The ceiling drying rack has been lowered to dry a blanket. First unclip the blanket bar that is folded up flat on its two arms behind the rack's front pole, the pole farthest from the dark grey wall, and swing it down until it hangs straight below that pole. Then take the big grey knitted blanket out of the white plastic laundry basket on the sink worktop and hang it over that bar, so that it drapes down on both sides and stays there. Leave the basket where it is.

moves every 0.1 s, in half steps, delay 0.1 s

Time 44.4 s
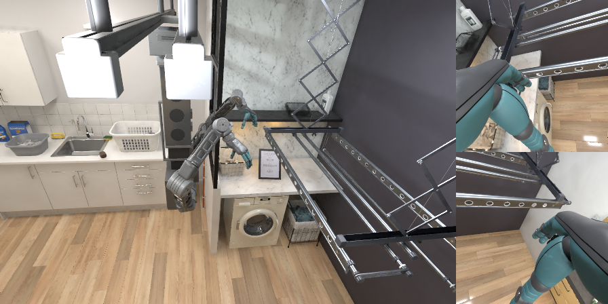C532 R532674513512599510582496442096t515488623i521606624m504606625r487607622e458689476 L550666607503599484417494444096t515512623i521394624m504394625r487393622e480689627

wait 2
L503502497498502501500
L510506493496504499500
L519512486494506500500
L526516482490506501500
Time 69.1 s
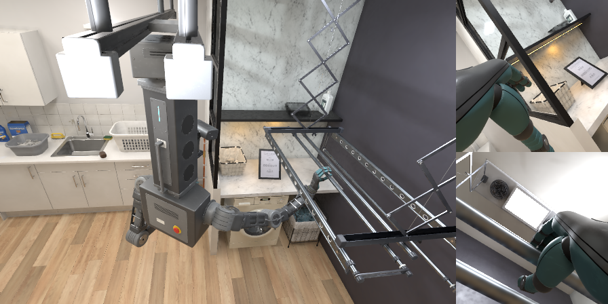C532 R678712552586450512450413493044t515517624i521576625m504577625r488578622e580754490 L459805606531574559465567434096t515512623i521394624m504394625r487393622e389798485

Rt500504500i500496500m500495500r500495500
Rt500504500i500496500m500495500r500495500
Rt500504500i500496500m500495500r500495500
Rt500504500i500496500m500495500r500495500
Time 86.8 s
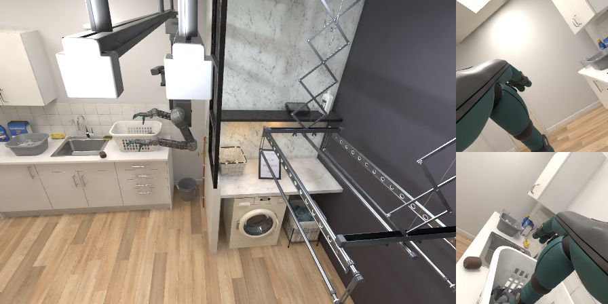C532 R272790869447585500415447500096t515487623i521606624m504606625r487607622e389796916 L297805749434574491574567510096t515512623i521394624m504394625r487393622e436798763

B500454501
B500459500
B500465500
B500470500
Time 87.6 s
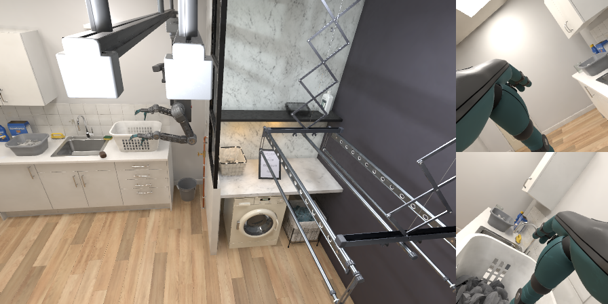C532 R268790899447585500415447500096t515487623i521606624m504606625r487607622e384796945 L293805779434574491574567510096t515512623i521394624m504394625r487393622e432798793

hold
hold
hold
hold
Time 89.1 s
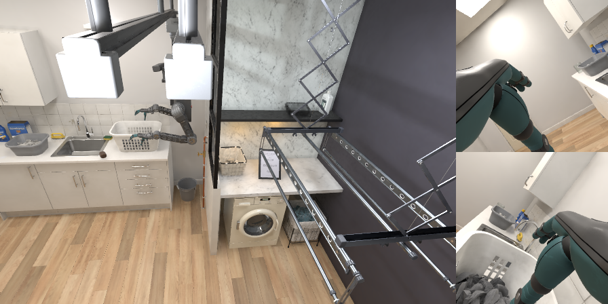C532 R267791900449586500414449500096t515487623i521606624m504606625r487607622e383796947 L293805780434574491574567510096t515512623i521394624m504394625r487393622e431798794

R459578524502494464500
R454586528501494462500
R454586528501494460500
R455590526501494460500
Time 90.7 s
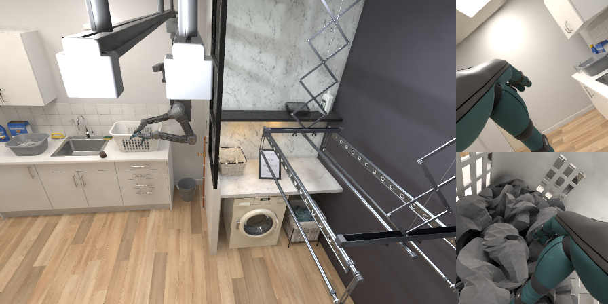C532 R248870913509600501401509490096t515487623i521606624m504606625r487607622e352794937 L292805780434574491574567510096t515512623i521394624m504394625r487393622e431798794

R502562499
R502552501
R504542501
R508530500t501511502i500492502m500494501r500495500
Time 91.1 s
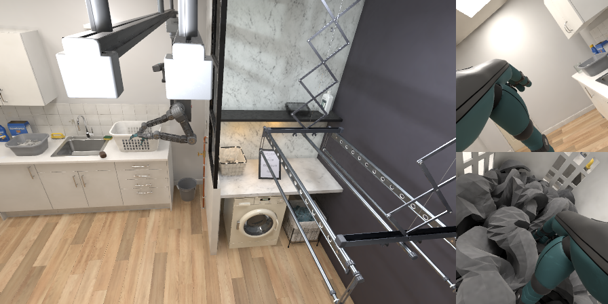C532 R247881913507600501401507490096t514487622i521606624m504606625r487607622e349795933 L292805780434574491574567510096t515512623i521394624m504394625r487393622e431798794

Rm500494501
Ri501492501m500494501r500495500
Ri501493500m500494500r500495500
Rt501504501r500495500
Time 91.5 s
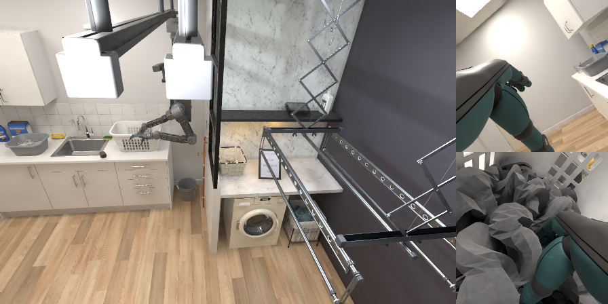C532 R247882913507600501401507490094t514492623i520601625m504600625r488602621e348795932 L292805780434574491574567510096t515512623i521394624m504394625r487393622e431798794

R508510500499500496500i501492501m500494500r499495500
Ri500491501m500494501r499494500
R508510500m500494501r499494500
Ri500493501m500494501r500494500
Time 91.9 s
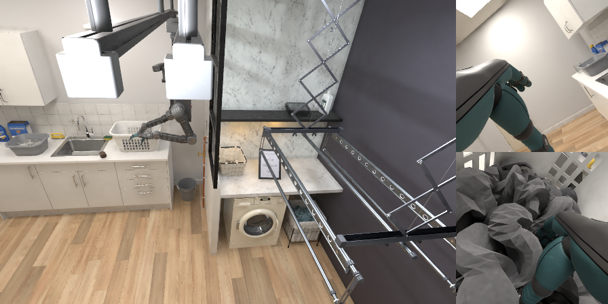C532 R247882913507600501401507490090t514490623i521595625m504597625r488596621e348794932 L292805780434574491574567510096t515512623i521394624m504394625r487393622e431798794

Ri500493500r500494501
Rm501495500r500494501
Ri500494500m501495500r500494500
Ri500493500m501500500
Ri500493501r499495500
Ri499497501r499494500
Rt501523503i499488500m500494500
Rt502542501i499478499m501488500
Rt504555495i499470496m501484499r500492500
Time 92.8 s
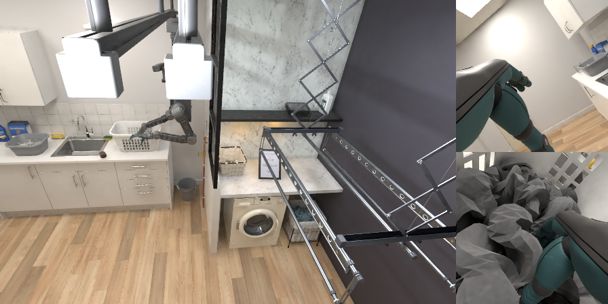C532 R247882913507600501401507490084t514492623i521590625m503594625r487591621e348794932 L292805780434574491574567510096t515512623i521394624m504394625r487393622e431798794

Rt505546491i499472495m501485499r500492500
Rt505540484i499468492m501479497r500492500
Rt505535483i499468491m501478497r500493500
Rt505525487i499474492m500481497r500493500
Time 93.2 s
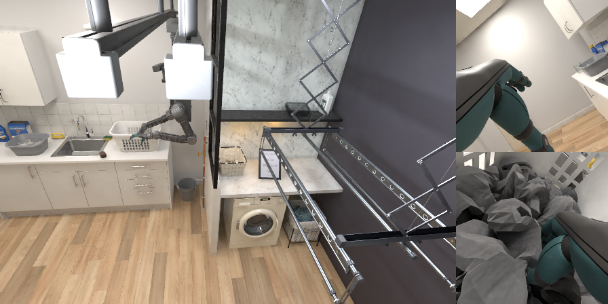C532 R247882913507600501401507490020t514537621i521567624m504577623r488583621e348794932 L292805780434574491574567510096t515512623i521394624m504394625r487393622e431798794

Rt505524488i498474491m500486497r500493500
Rt506525487i498473490m500486497r500494499
Rt506528485i501473489m500486496r500494499
Rt506529485i501472489m500486496r500494499
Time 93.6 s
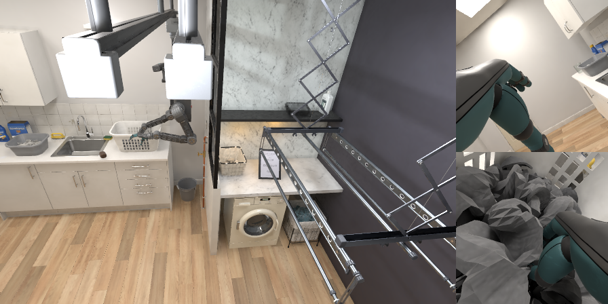C532 R247882913507600501401507490010t514538621i519562624m504565624r488576621e348794932 L292805780434574491574567510096t515512623i521394624m504394625r487393622e431798794

R510502497m500487496r500495500
R512480499499500498500t506528485i497473488m501487496r500495500
R511452501501500502500t507530484i498471487m501487496
R507416502499502504500r500495499
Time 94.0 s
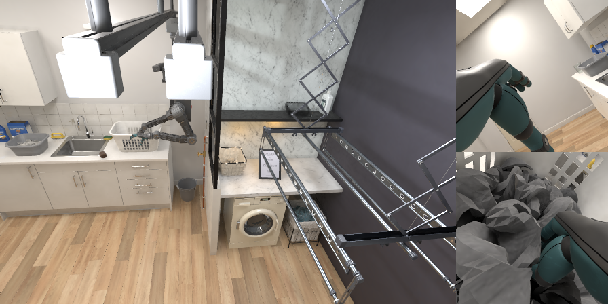C532 R247881912508600501401508490005t512540620i520560625m504560624r488572621e349795932 L292805780434574491574567510096t515512623i521394624m504394625r487393622e431798794

R502388499500502506500t507532483i499470486m501487496r500495499
R500374500500500506500t506532482i497472486m501487495
R500376500498500507500r500497500
R498374501498500507500t506533481i497472486m500487494r500497500e514486542
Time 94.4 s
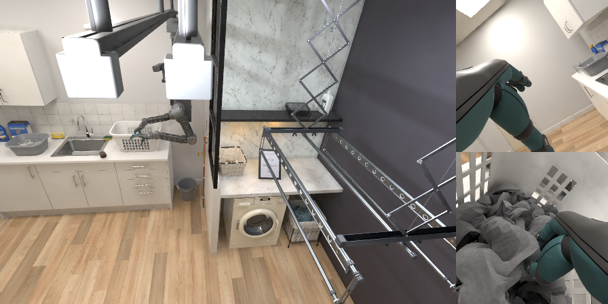C532 R249861912503600501401503490000t515541621i521555625m504557624r488566620e356795940 L293805780434574491574567510096t515512623i521394624m504394625r487393622e431798794

R498374501498500509500i497471486e507484540
R498374501498500509500t506534480r500497500
R500376500498500509500t506535480i496470485m502488495r500497500
R499376498498500509500i497469484m502488495
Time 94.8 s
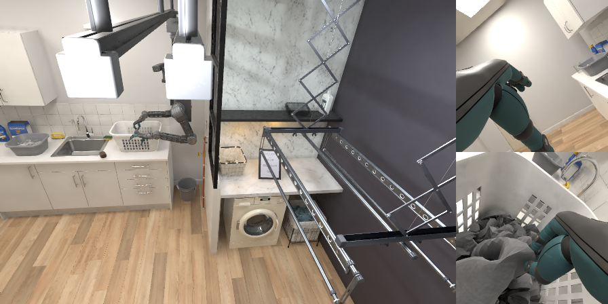C532 R249836912497600500401497490000t515540621i521555627m503554624r488562620e359792948 L293805780434574491574567510096t515512623i521394624m504394625r487393622e431798794

R499376498499500511500t506536479r500497500
R501378496498500513500i496468484m501486494
R501378496498500515500r500497500
R500378494497500518500t505537478i496467483r500497499
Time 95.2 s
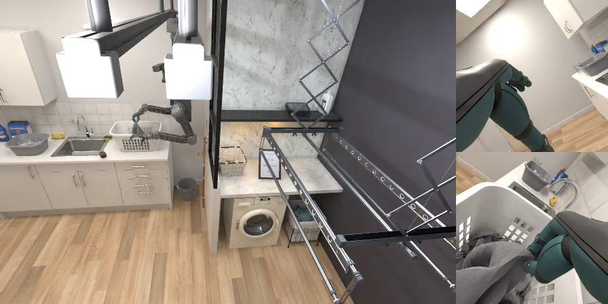C532 R249812912489599499401489490000t516540622i522555627m505554624r488559620e357789952 L293805780434574491574567510096t515512623i521394624m504394625r487393622e431798794

R500376494497500518500
R500376494497500520500t504539477r500498500
R500378492497500520500
R500378492497500520500
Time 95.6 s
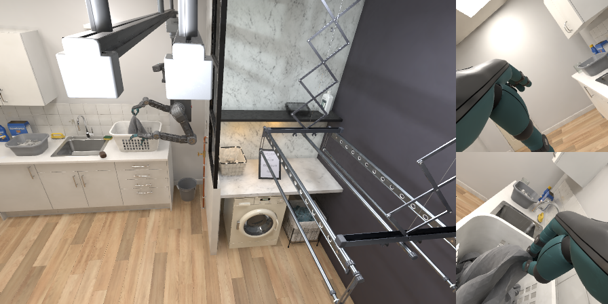C532 R249787910477597498403477490000t517539623i522554627m506553624r488556619e354786954 L292805780434574491574567510096t515512623i521394624m504394625r487393622e431798794

R500378492497500520500r500498500
R502376493497500520500
R502376493495500520500r500498499
R502376491495500520500r500498499
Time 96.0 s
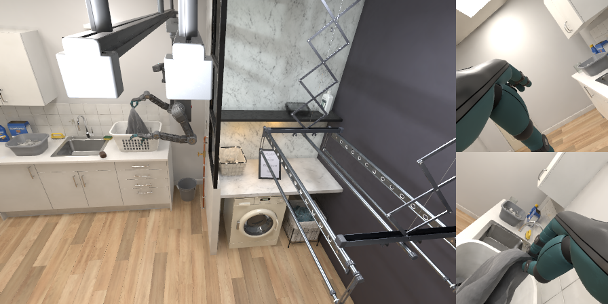C532 R249763909464593497407464490000t517539623i522554627m506553624r488554620e347782955 L293805780434574491574567510096t515512623i521394624m504394625r487393622e431798794

R500376492497500520500m498487494r500498500
R502374491497500520500r500499500
R500374494497500520500t505541475i496468483r500499500
R502376491497500518500t505542475r500499500
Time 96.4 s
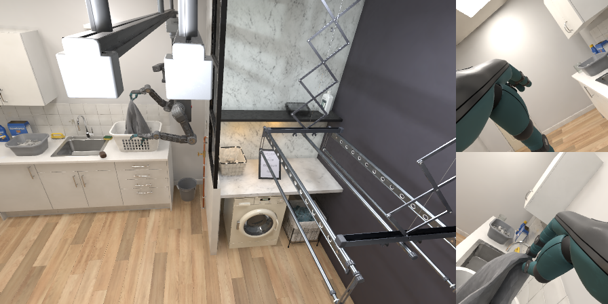C532 R248738907451587496413451491000t517538623i522553627m502549623r488551619e336776953 L293805780434574491574567510096t515512623i521394624m504394625r487393622e431798794

R502376491497500518500
R502374491497500518500m501497499
R500374494497500518500r500499500
R500374494499500517500t506542475
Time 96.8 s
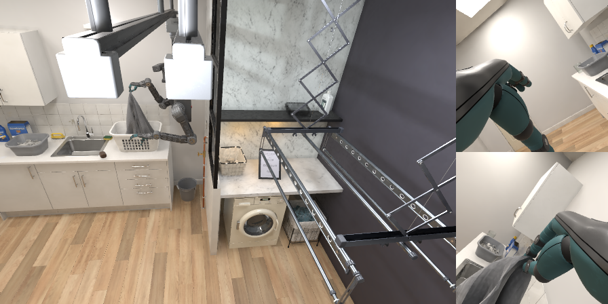C532 R248717905443582495419442492000t516539623i522554627m504542620r488551619e325766950 L293805780434574491574567510096t515512623i521394624m504394625r487393622e431798794

R502372493499500517500
R502370493497500518500m500497498r500499500
R504370493497500518500
R504370493497498518500
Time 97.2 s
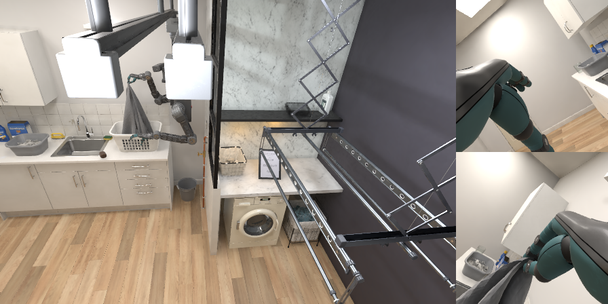C532 R248690904433574494426433493000t515539624i522553626m505541620r488550619e314751946 L293805780434574491574567510096t515512623i521394624m504394625r487393622e431798794

R506372492497498520500m500498499r501499500
R508372491498500521500
R510372491498500521500r500499500
R510372491498500521500
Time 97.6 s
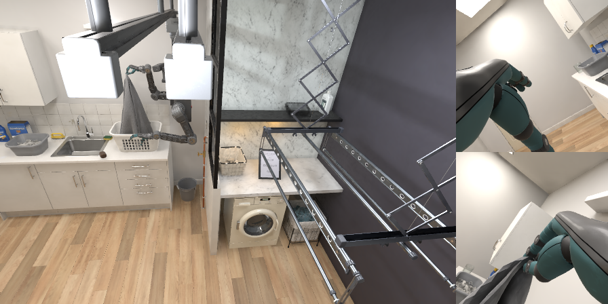C532 R249665902425566493435424493000t515539624i522553626m505540619r489549619e307736941 L293806780434574491574567510096t515512623i521394624m504394625r487393622e431798794

R512372490496500522500r500499500
R514374492497500524500
R516374491497500524500r500499500
R517374493497500524500
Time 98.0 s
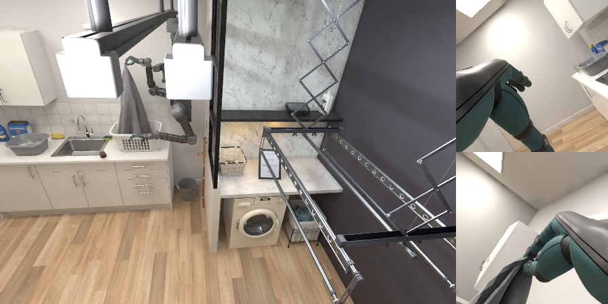C532 R250641900417555492446416494000t515538624i522553626m505540619r488548619e304720935 L293806780434574491574567510096t515512623i521394624m504394625r487393622e431798794

R518374491497500526500r500499500
R522374491497498526500
R531376491498498528500r500499500
R537378491496498528500r500499500e514442485
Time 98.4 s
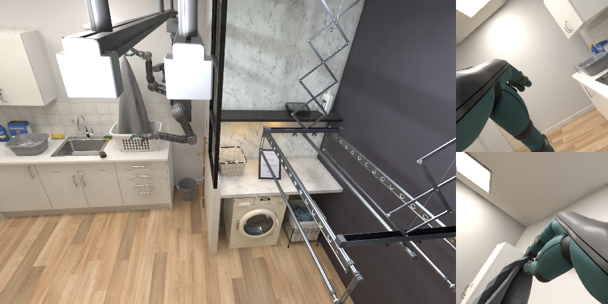C532 R252620898410543491457410496000t515538624i522553626m505540619r488547619e305705930 L293806780434574491574567510096t515512623i521394624m504394625r487393622e431798794

R543382489496498528500
R549384490496498528500r500499500
R553386491496498530500
R556388492497498532500r500499500
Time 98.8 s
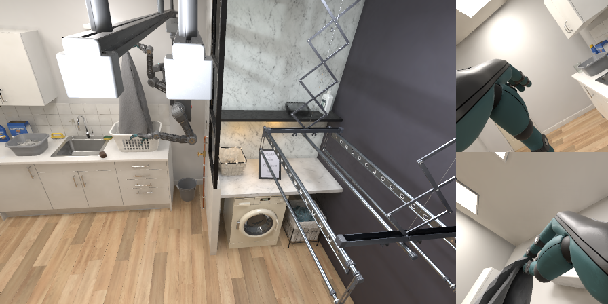C532 R260594896404525489475403497000t515538624i522553626m505540619r488546619e308692926 L293806780434574491574567510096t515512623i521394624m504394625r487393622e431798794

R555390490497498532500r500499500
R555390490495498533500
R552396491496496530500r500498499
R542414494497498524500
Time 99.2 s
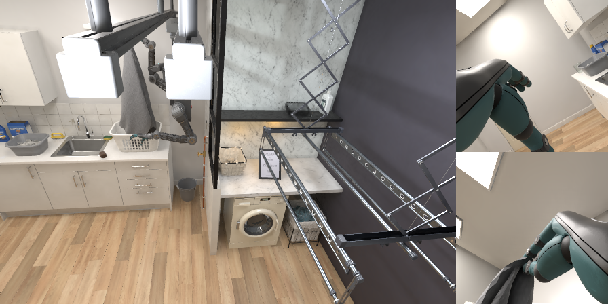C532 R271572894401506488494400499000t515538624i522553626m505540619r488544619e313681921 L293806780434574491574567510096t515512623i521394624m504394625r487393622e431798794

R530438495497498518500
R515466495
R506486498
R500496500499500504500
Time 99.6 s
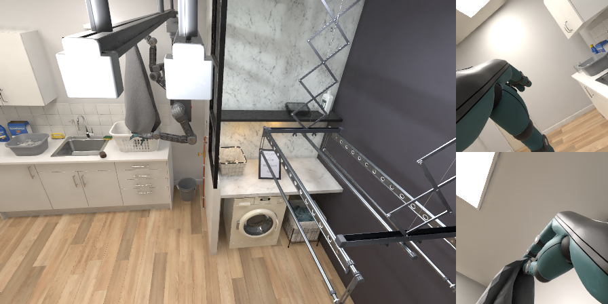C532 R277559893401495486505400501000t515538624i522553626m505540619r488543618e318674918 L293806780434574491574567510096t515512623i521394624m504394625r487393622e431798794

hold
hold
hold
hold
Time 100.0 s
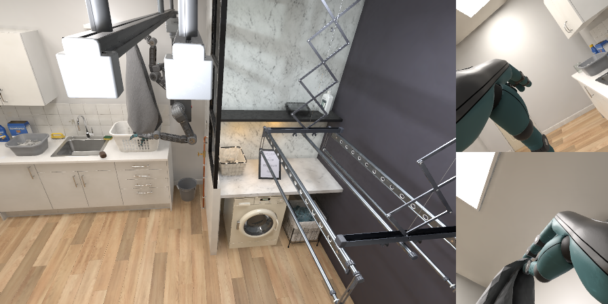C532 R278559893401494486506400501000t515538624i522553626m505540619r488543618e317675919 L293806780434574491574567510096t515512623i521394624m504394625r487393622e431798794

hold
hold
hold
hold
